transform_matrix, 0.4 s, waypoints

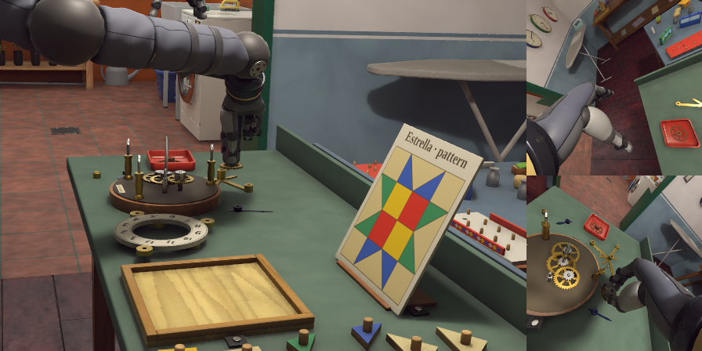R 554 -380 890, 1 1 -100, 51 86 1, 10, tips 15 33 124, 24 58 126, 6 58 125, -10 43 56, -22 42 51. L 630 -25 1109, 0 0 -100, -100 0 0, 96, tips 15 12 123, 21 -106 124, 4 -106 125, -13 -107 122, -28 -104 102. Base. Camera -137 -1465 1230, 55 79 -28, 83 -56 5
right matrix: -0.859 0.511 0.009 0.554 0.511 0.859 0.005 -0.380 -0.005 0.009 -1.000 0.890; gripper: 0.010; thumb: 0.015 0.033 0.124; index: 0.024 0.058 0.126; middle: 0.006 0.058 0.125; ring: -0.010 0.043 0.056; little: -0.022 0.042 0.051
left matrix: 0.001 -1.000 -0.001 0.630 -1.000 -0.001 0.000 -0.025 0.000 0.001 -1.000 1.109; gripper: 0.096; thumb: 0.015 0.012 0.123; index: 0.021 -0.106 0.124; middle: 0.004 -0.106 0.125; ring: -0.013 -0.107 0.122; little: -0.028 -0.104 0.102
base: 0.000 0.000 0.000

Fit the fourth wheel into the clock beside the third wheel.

right matrix: -0.996 0.091 0.000 0.473 0.091 0.996 0.021 -0.352 0.002 0.020 -1.000 0.937; gripper: 0.000; thumb: 0.017 0.047 0.120; index: 0.023 0.051 0.124; middle: 0.006 0.051 0.122; ring: -0.011 0.042 0.056; little: -0.021 0.041 0.052
